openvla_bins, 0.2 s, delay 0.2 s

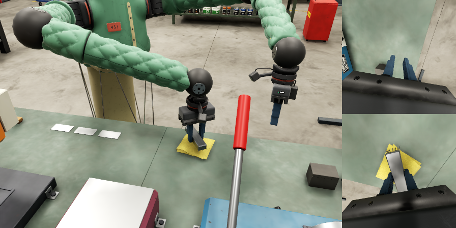R 85 79 970, 1 84 54, -95 18 -27, 30. L 325 17 884, -5 92 39, 35 -35 87, 23. Camera 636, -2 -84 -54

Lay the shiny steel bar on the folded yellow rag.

128 134 132 128 128 128 0 127 128 128 128 128 128 54
